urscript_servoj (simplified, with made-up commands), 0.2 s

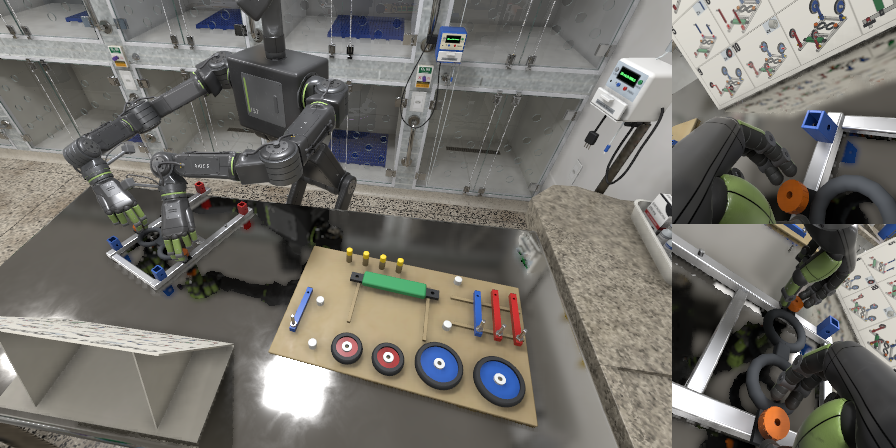R joints 68 28 -59 68 95 -73 -50, 573 -100 50, 1 6 -100, 16 98 6, 34, tips 15 22 124, 24 71 126, 6 72 125, -10 40 66, -22 40 59. L joints 86 14 -94 82 50 -100 113, 573 88 48, 3 4 -100, -69 -72 -5, 34, tips 15 -23 124, 24 -71 125, 7 -72 125, -10 -40 66, -21 -39 59. Torso joints 437. Base. Camera 870 755 725, -61 -39 -69, -54 84 1
right: servoj([1.1863, 0.4933, -1.0277, 1.1856, 1.6501, -1.2823, -0.8778])
right: rq_move(165)
right: set_thumb([0.015, 0.022, 0.124])
right: set_index([0.024, 0.071, 0.126])
right: set_middle([0.006, 0.072, 0.125])
right: set_ring([-0.010, 0.040, 0.066])
right: set_little([-0.022, 0.040, 0.059])
left: servoj([1.4969, 0.2486, -1.6476, 1.4250, 0.8737, -1.7528, 1.9664])
left: rq_move(165)
left: set_thumb([0.015, -0.023, 0.124])
left: set_index([0.024, -0.071, 0.125])
left: set_middle([0.007, -0.072, 0.125])
left: set_ring([-0.010, -0.040, 0.066])
left: set_little([-0.021, -0.039, 0.059])
set_torso([0.437])
set_base([0.000, 0.000, 0.0000])

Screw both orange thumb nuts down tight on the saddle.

right: servoj([1.1871, 0.4913, -1.0278, 1.1798, 1.6496, -1.2829, -0.8797])
right: set_index([0.024, 0.071, 0.125])
right: set_middle([0.006, 0.071, 0.125])
left: servoj([1.4969, 0.2471, -1.6482, 1.4208, 0.8751, -1.7508, 1.9616])
left: rq_move(166)
left: set_thumb([0.015, -0.022, 0.124])
left: set_index([0.023, -0.071, 0.125])
left: set_ring([-0.010, -0.040, 0.065])
set_base([0.000, 0.000, -0.0002])
